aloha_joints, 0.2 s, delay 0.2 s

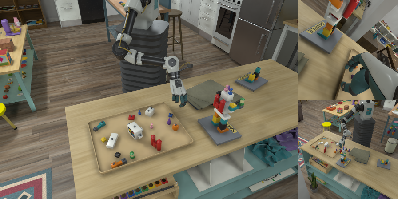R joints -13 46 101 12 -70 70, 369 -527 102, -1 2 -100, 59 -81 -2, 37, tips 15 21 124, 24 73 125, 6 73 125, -10 40 66, -21 39 60. Torso joints 453. Base. Camera 497 -1440 833, -25 75 -62, 95 31 -1
[-0.227, 0.811, 1.763, 0.205, -1.214, 1.216, 0.39, 0.015, 0.021, 0.124, 0.024, 0.073, 0.125, 0.006, 0.073, 0.125, -0.010, 0.040, 0.066, -0.021, 0.039, 0.060, 0.453, 0.000, 0.000, 0.000]

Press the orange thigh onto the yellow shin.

[-0.197, 0.918, 1.555, 0.424, -0.964, 0.950, 0.41, 0.015, 0.021, 0.124, 0.024, 0.074, 0.125, 0.006, 0.074, 0.125, -0.010, 0.041, 0.066, -0.021, 0.039, 0.060, 0.453, 0.000, 0.000, 0.000]
